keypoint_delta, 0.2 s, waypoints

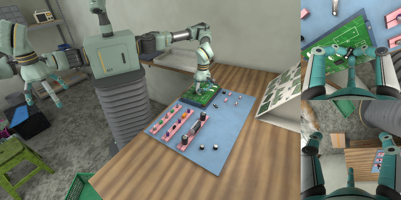R -438 306 498, 0 100 0, 96 0 28, 142, tips 0 -82 147, 71 41 147, -71 41 147. L 249 543 779, 0 100 -1, -63 -1 -78, 15, tips 0 15 131, 16 -10 132, -12 -4 130. Base. Camera 624, -7 59 80, 99 12 0

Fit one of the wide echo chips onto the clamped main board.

R500500500 L509502567502501518494500485t500496497i491506495m506500496 B500500500
